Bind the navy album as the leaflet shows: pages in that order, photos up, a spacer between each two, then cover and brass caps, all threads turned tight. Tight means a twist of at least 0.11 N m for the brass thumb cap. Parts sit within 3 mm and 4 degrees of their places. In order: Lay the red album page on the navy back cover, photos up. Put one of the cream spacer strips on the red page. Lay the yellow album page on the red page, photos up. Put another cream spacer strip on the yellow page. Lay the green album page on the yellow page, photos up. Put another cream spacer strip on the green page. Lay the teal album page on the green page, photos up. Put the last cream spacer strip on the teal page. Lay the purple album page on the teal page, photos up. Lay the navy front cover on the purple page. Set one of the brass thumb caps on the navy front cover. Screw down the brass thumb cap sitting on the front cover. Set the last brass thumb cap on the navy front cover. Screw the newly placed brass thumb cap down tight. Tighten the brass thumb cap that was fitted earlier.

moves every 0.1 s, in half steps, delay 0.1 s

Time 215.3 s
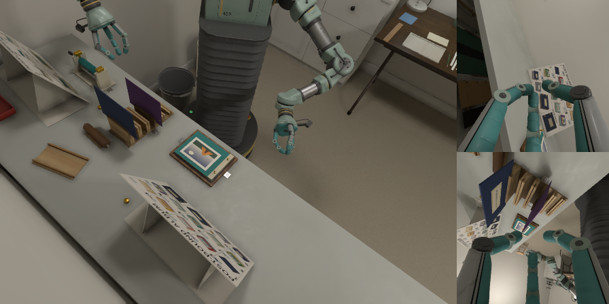C555 R425676468545581463563501578041t500472647i525514647m475514646e388645558 L583718403490508401512401491011t500525646i507497646m493497646e645687497

hold
hold
hold
hold
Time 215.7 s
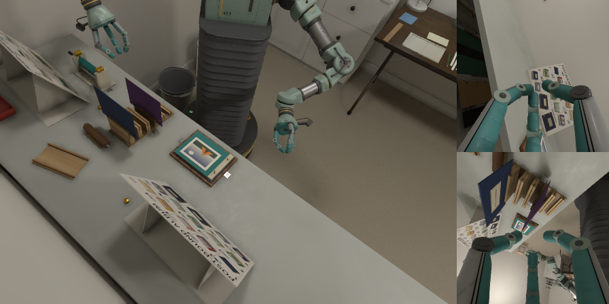C555 R425675470545581463563501578041t500472647i525514647m475514646e388644559 L584717405490508401512401491011t500525646i507497646m493497646e646687497

hold
hold
hold
hold
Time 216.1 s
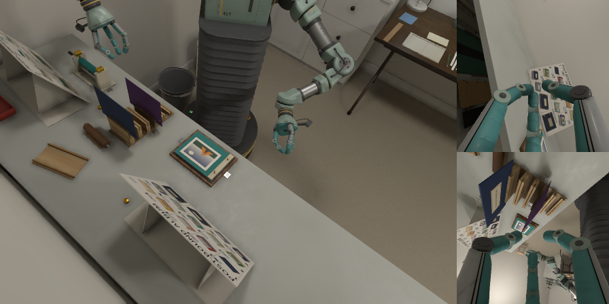C555 R425675469545581463563501578041t500472647i525514647m475514646e388644559 L583717404490508401512401491011t500525646i507497646m493497646e646687497

R502508500502500500500 L490494508500498502500t500496500i511492500m489493501
R500522500 L473488513498496502500t500503500i517489500m483489501
R498546498504498500500 L445478523496494506500
R496566500504498500500 L420468534494492508500
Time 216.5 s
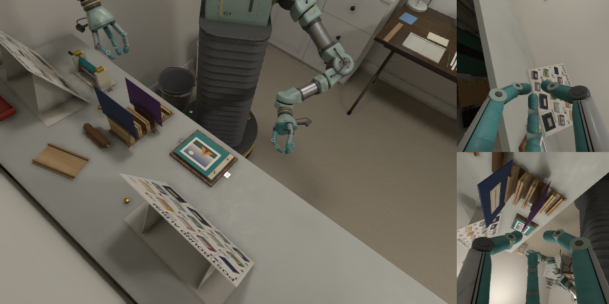C555 R425676469545581463563500578041t500472647i525514647m475514646e388645559 L582717405491508401513401491021t500523646i514492646m486492646e645688497

R496582502 L398460545492492510500e429538469
R498586506500500500500 L385454553489490512500e414544466
R502574506496502500500 L379448558485490513500e401550467
R504554506494502500500 L375448562483492515500e391558475
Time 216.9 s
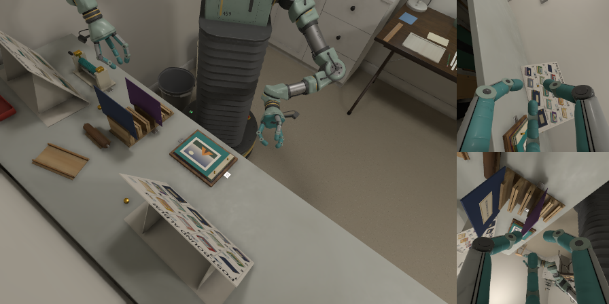C555 R424688469546582465562499579041t500472647i525514647m475514646e388645559 L569711410495503400517402496039t500528646i524486646m476486647e636693493

R504532504 L377446564481494517500e387560483
L379446566477496517500e384560491
L381446566475500517500
R504498502 L381446568471502517500
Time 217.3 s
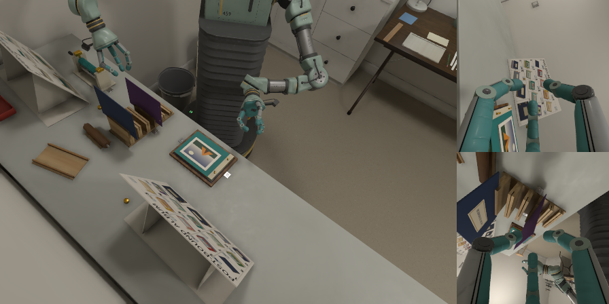C555 R424695469546581463562501578041t500472647i525514647m475514646e388644561 L549703419498494400525403505039t500528646i524486646m476486647e619702489

L381446568469506519500
L381446568467510518500
L381448568465514520500e394528507
L379450566463518518500e398516503
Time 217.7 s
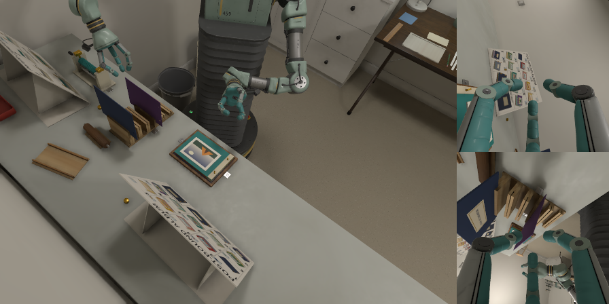C555 R424695469545581463562501578041t500472647i525514647m475514646e388644561 L530695429498479402534408519039t500528646i524486646m476486647e602710491

L377454564463520518500e398506499
L377456560463524518500e400498499
L381460556465526518500e404490495
L390464549467526516500e412484496
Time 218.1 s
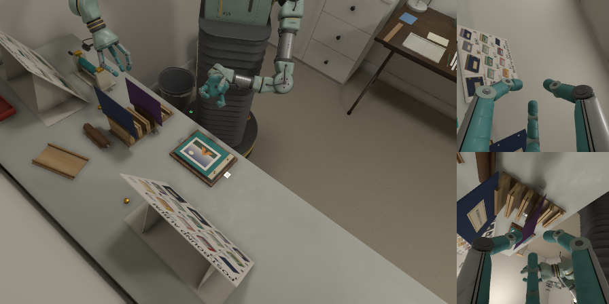C555 R424695469545581463562501578041t500472647i525514647m475514646e388644561 L511688439492460409545417532039t500528646i524486646m476486647e586713492

L410474538473522513500e428482495
L435480527480516509500
L461488516
hold
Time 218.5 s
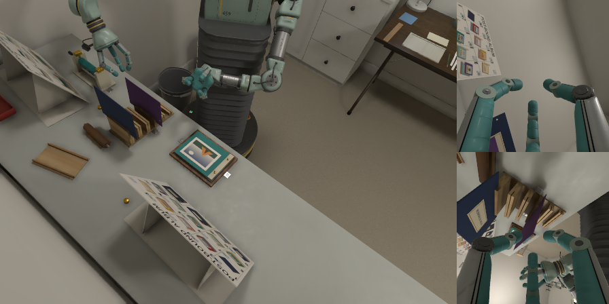C555 R424695469545581463562501578041t500472647i525514647m475514646e388644561 L497683445485446417555426538039t500528646i524486646m476486647e575711491

hold
L502496504
hold
hold
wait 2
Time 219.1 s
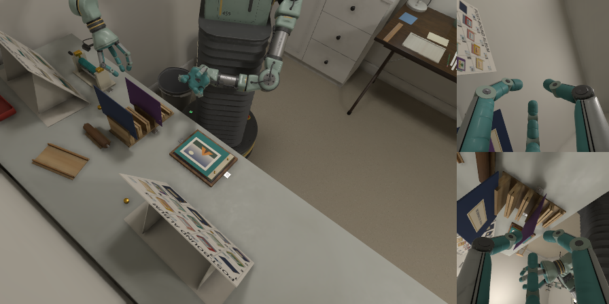C555 R425695469545581463562501578041t500472647i525514647m475514646e388644561 L493682447484443419557428539039t500528646i524486646m476486647e573710491

R504500500t500505500i496498500m503498500
R506506498
R510514494t500505500i495498500m503498500
R514522493t500505500i495498500m504498500
R519528489t500505500i496498500
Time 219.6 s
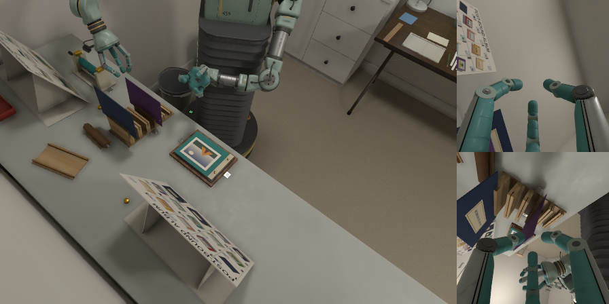C555 R425697469545581463562501578032t500477647i520512647m478512646e388645561 L493682447484443419557428539039t500528646i524486646m476486647e573710491

R521530487t500505500i496497500m504498500
R521530487t500505500i496497500m504498500
R521528487t500505500i496497500
R516522491t500505500i495498500m504498500
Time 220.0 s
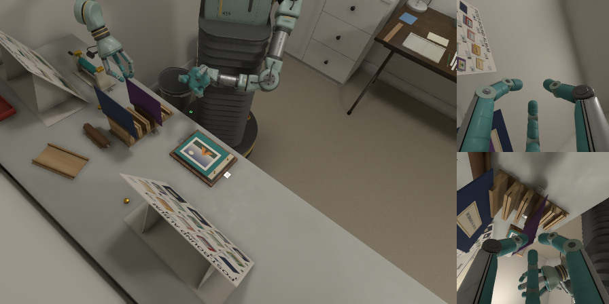C555 R427701467546581463562501578022t500482647i516509647m482510646e388646558 L493682447484443419557428539039t500528646i524486646m476486647e573710491

R512516495t500505500i495498500m504498500
R508508498t500505500i495498500
Rt500505500i495497500m504498500
Rt500505500i495497500m504498500
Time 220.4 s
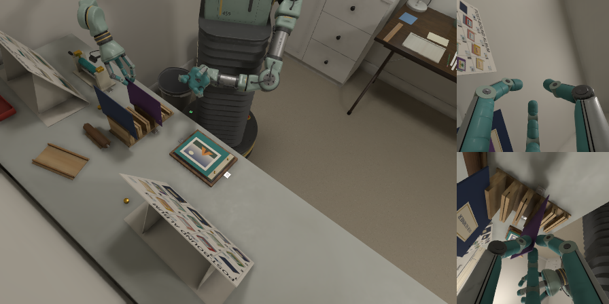C555 R429705465545581463562501578010t500489647i511507647m486508646e388648556 L493682447484443419557428539039t500528646i524486646m476486647e573710491

Rt500501500i499499500
Ri500499499m504497500
Rm504497500
Rt500500499m504497500
Rm505497499
Rm505496499
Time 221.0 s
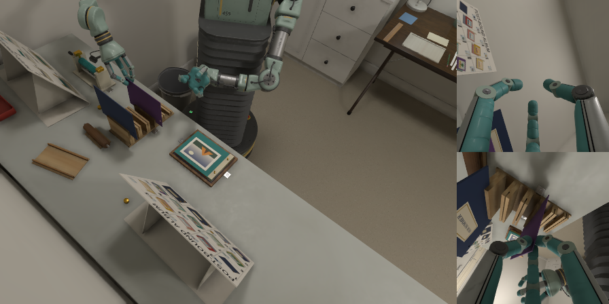C555 R429705465545581463562501578005t500490647i509506647m491505647e388648556 L493682447484443419557428539039t500528646i524486646m476486647e573710491

R502496502t500511495i488493493m512492492
R502488502t500521488i476486482m523486481
R504476500t500528481i469482472m530482470
R508456498500502498500t500526482i471483474m529482472
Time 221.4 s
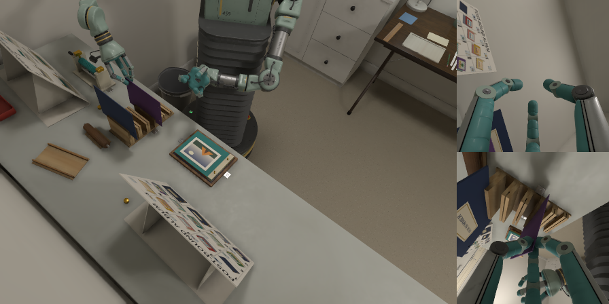C555 R429704465545581463562501578000t500492646i506504645m495504646e388648556 L493682447484443419557428539039t500528646i524486646m476486647e573710491

R514438493504504494500
R527422481509506488500
R540412466513510483500
R553408446517514475500
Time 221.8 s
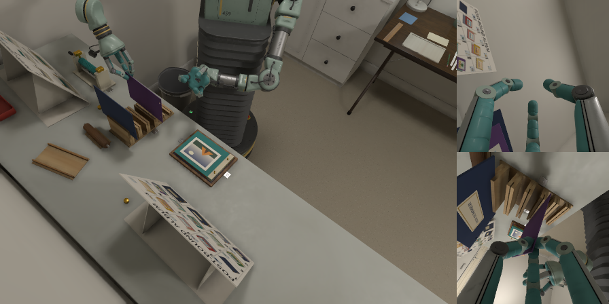C555 R432695464547580464564497577000t500492646i506504645m496504645e388648555 L493682447484443419557428539039t500528646i524486646m476486647e573710491

R563406433521518471500
R570410419524520467500
R572414411524520467500
R573418405524518467500e540514368
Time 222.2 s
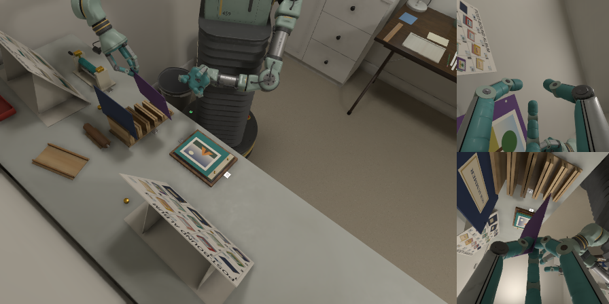C555 R439683455555577467568481570000t500492646i506504645m496504645e390652541 L493682447484443419557428539039t500528646i524486646m476486647e573710491

R573422403526516467500e548502366
R573424403526514467500
R577428406528514467500
R582428412530512467500 L502496502
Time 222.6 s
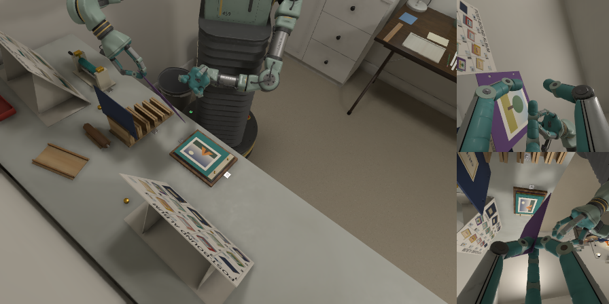C555 R452670438566570473569457559000t500492646i506504645m496504645e397653521 L493682447484443419557428539039t500528646i524486646m476486647e573710491

R590430422530510467500
R595434440529508469500
R594440462527506473500
R579452482523504479500
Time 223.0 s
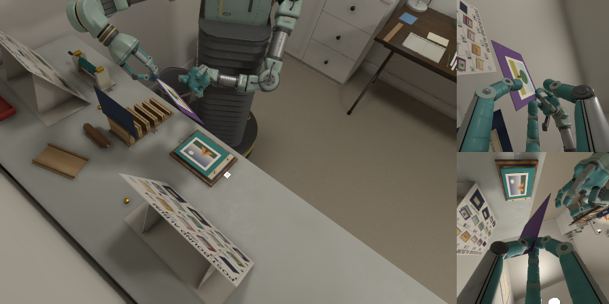C555 R465660426576561480563437546000t500492646i506504645m496504645e407651503 L493682446484443419557428539039t500528646i524486646m476486647e573711491

R560464495517502485500
R538478502510500490500
hold
hold
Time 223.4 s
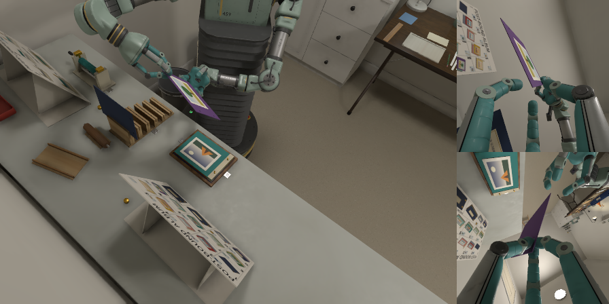C555 R475655425581557485558428539000t500492646i506504645m496504645e413650497 L493682447484443419557428539039t500528646i524486646m476486647e572711491

hold
hold
L500494500t500496501i496502501m505503500
L496490496502500502500
L490484490502498504500t500495500i496502500
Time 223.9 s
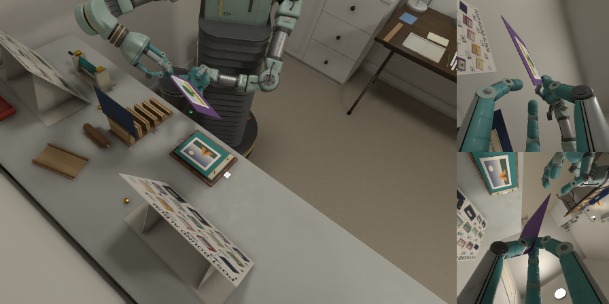C555 R475654425581556485557428539000t500492646i506504645m496504645e413650496 L493682446484443419557428539036t500526647i522487647m478487647e572711491

L487480483504496504500t500494500i495503500m505503500
L485476477504496504500t500494500i495503500m505503500
L485472473t500494500i495503500m505503500
L489470469502498502500t500494500i495503500m505503500
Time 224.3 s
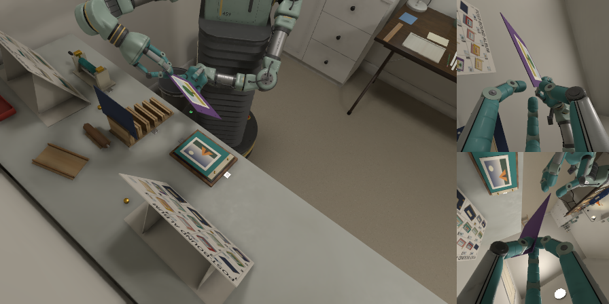C555 R475654425581556485557428539000t500492646i506504645m496504645e413650496 L491680444486444418558428539025t500520647i518489647m483490647e569709491

L493472472t500494500i495503500m505503500
L497478476t500494500i495503500m505503500
L499482482t500494500i495503500m505503500
R504496504 Lt500494499i495503499m505503499
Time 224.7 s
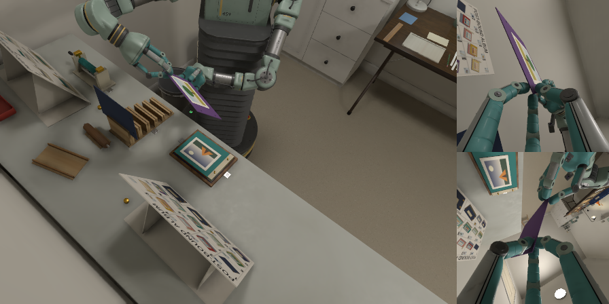C555 R475654425581556485557428539000t500492646i506504645m496504645e413650496 L489676439487445418558428539010t500512647i512493647m489494647e567706488

Lt500494499i495503499m505503499
Lt500499499i495503499m501501499
Li495504499
Lt500494497i494505496m507505496
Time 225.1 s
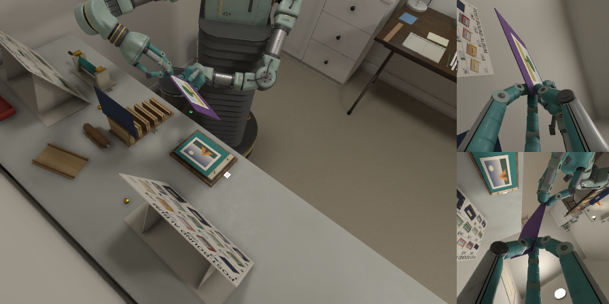C555 R475654425581556485557428539000t500492646i506504645m496504645e413650496 L489675438487445418558428539003t500510647i508495647m492495647e567705488

Rt500525483 Lt500482491i483511487m519512487
Lt500474483i473517476m529517476
Lt500472481i471518473m530519473
hold
Lt500474482i472519473
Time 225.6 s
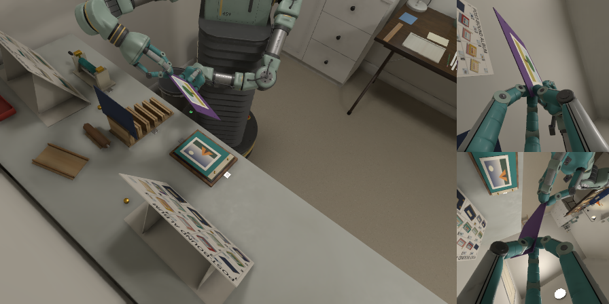C555 R475654425581556485557428539000t500492646i506504645m496504645e413650496 L489675438487445418558428539000t500507646i505495646m495496645e567705487

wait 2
Rt500513492i484491489m516490488
Rt500501500i499500500m501500500
Rt500499500i501501500m499501500
Rt500498500i502501500m498501500
Rt500497499i503501499m498501499
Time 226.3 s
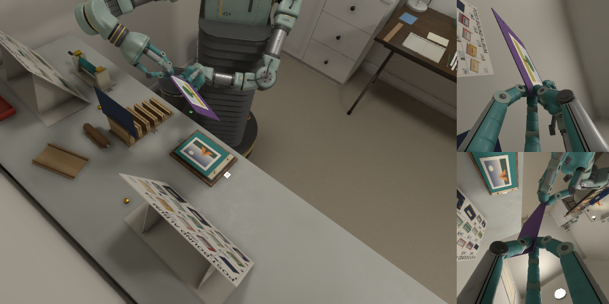C555 R475654425581556485557428539003t500490647i507506646m494506647e413650496 L489675438487445418558428539000t500507646i505495646m495496645e567705487

Rt500492500i507503500m492504500
Rt500482500i515508501m484508500
hold
Rt500490500i510505501m489505500
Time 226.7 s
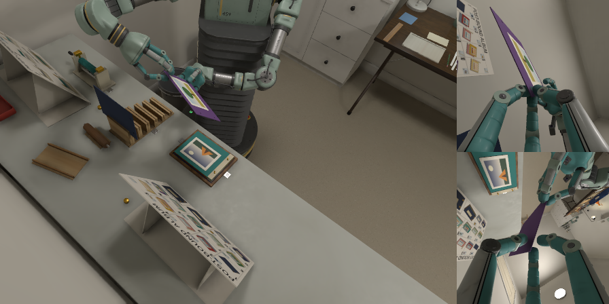C555 R475654425581556485557428539017t500482646i513509645m487509646e413650496 L489675438487445418558428539000t500507646i505495646m495496645e567705487

Li473520474m528520474
Ri503501500
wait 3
R496492504
R486484505
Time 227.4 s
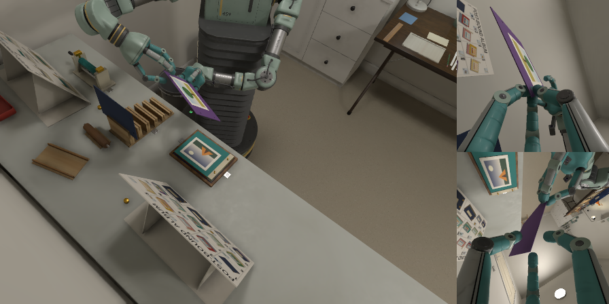C555 R475654425581556485557428539040t500471646i524514646m476514646e413650496 L489675438487445417558428539000t500507646i505496646m495496645e567705487

R463478512498500502500
R439476519494498504500
R412484530486496507500 L502502500502500498500
R392502537477494513500 L502512494504498496500
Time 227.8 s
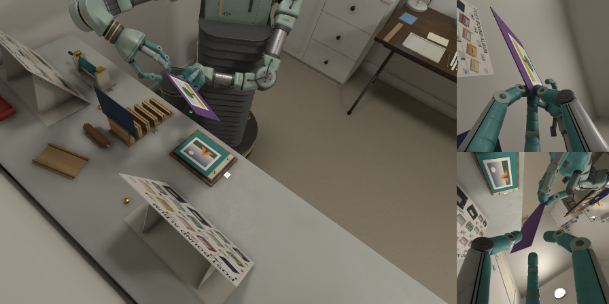C555 R471652426581557485558429540040t500471646i524514646m476514646e412648498 L489675438487445417558428539000t500507646i505496646m495496645e567705487

R380522544471492519500 L503528486512498491500i473521474m527521474e502496496
R376540548467488524500 L503548476519496485500e506496496
R377554550465486528500 L507564470527496479500e512498497
R378564548464486532500 L510578466533494476500e514502499
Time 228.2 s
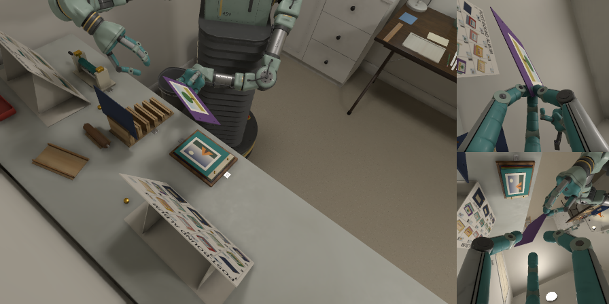C555 R453654431577561480561439551040t500471646i524514646m476514646e404647508 L489679436486450415555424536000t500507646i505496646m495496645e567705487

R380570546464486534500 L516586467535492472500
R380574544466486536500 L519588473537492470500
R380576542468484539500 L523588479538490468500
R380578540470484541500 L527584489537490470500e516514507
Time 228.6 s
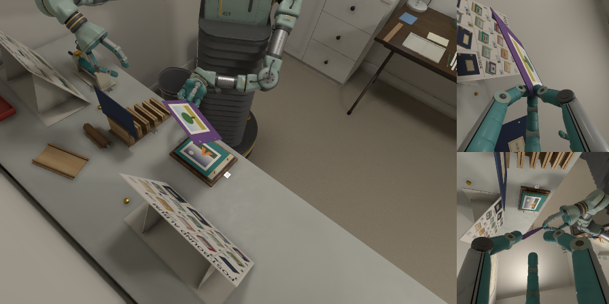C555 R436664437569567474565459564040t500472646i524514646m476514646e397649520 L490690431484465408544414525000t500507646i505496646m495496645e570706488

R384576537474486541500 L530582499537488470500e514514509
R390572533476488541500 L534580510535488470500e511516513
R407560528482490535500 L533580518533488470500e509520516
R429548521487492527500 L531578521531488473500e503522520
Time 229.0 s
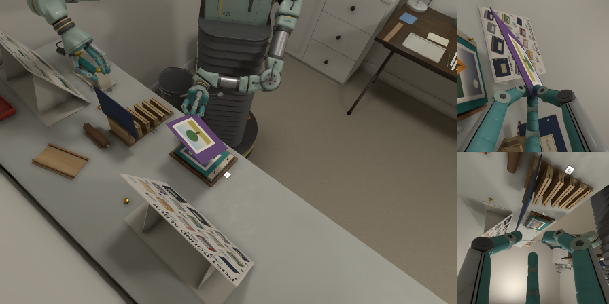C555 R414678443555577466565486574040t500471646i524514646m476514646e393650530 L494706429486489402526404506000t500507646i505496646m495496645e573708489

R453530514491494518500 L525570521525490479500e499522520
R476516509 L519564517517492487500t499473481i474521474e497520518
R490504506498498506500 L512550511510496492500
L508538506504498496500
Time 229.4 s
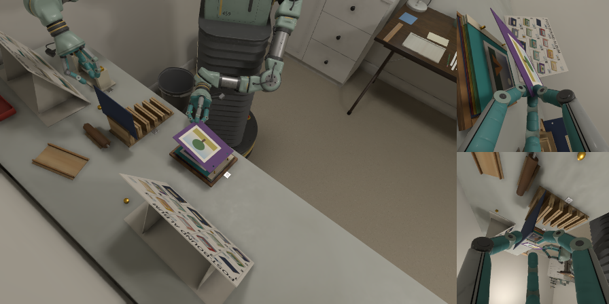C555 R404685445547580464563498577040t500471646i524514646m476514646e392651534 L498719431491506401514401493000t500507646i505496646m495496645e574712492

L504522504
R504496502 L502510504i475521475m526521475
hold
hold
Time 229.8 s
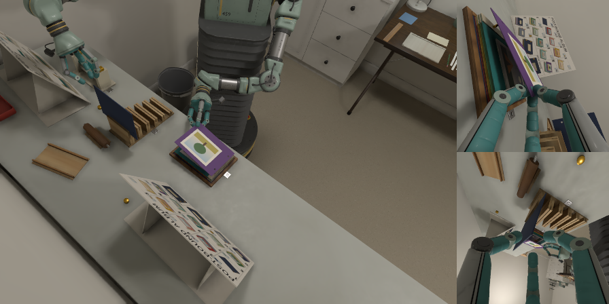C555 R404685445546581464563499578040t500472646i524514646m476514646e392651535 L499724432492508401512401491000t500507646i505496646m495496645e574713494

hold
L502498502
L502500502
L502504500500498498500
L502508500
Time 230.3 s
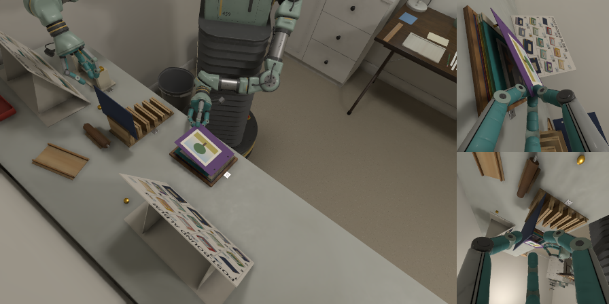C555 R404685445546581464563499578040t500472646i524514646m476514646e392651535 L499724432492508401512401491000t500507646i505496646m495496645e574714494

L502510500
L502512502500500498500
L502514502
L502514502
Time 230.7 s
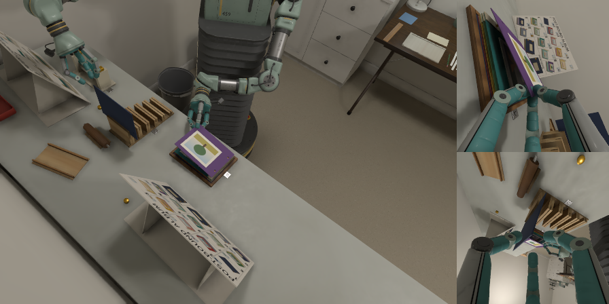C555 R404685445546581464563499578040t500472646i524514646m476514646e392651535 L499726432493508401511401491000t500507646i505496646m495496645e573714494

L502512502
hold
L502504502
hold
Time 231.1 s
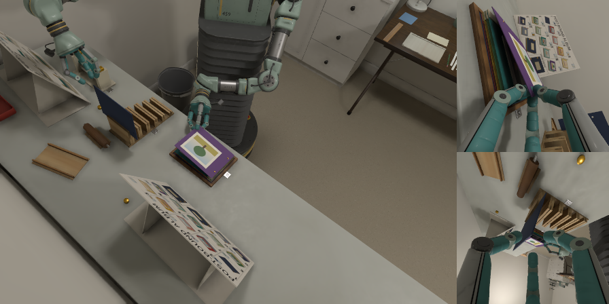C555 R404685445546581464563499578040t500471646i524514646m476514646e392651535 L499729432493508401511401491000t500507646i505496646m495496645e573715495

hold
Lt499473481i476521476m525521476
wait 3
L502496502
hold
L502496504
hold
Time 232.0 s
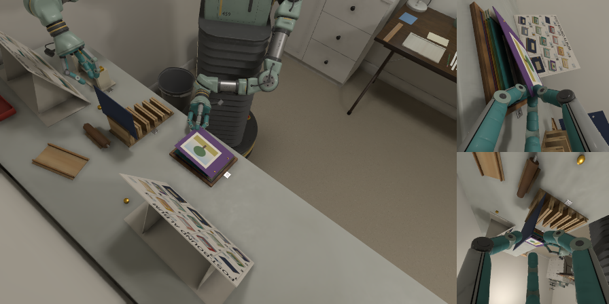C555 R404685445546581464563499578040t500472646i524514646m476514646e392651535 L499729432493508401511401491000t500507646i505496646m495496645e573715495

hold
hold
L502498502500500500500
hold
L502500502
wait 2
Lt499472480i477522476m524522476
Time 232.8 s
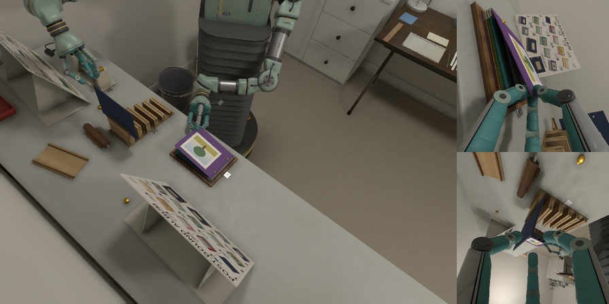C555 R404685445546581464563499578040t500472646i524514646m476514646e392651535 L499729432493508401511401491000t500507646i505496646m495496645e573715495

hold
hold
Lt500503497i500502500m500501500
Lt500509498i501503499m500502500
Lt500509498
